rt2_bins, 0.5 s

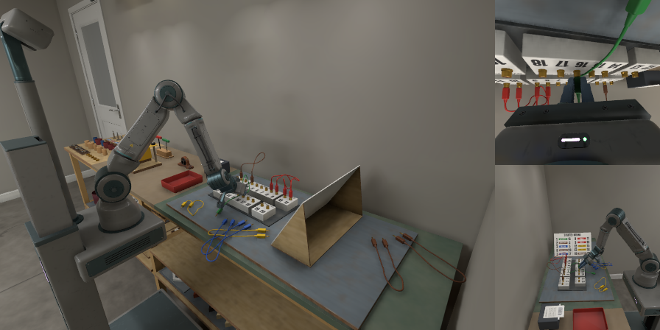R 520 -201 81, 75 21 -62, -27 96 0, 12. Base. Camera -227 -967 629, 67 65 -36, 68 -73 -4

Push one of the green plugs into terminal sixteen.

0 128 129 131 128 128 128 193 128 128 128
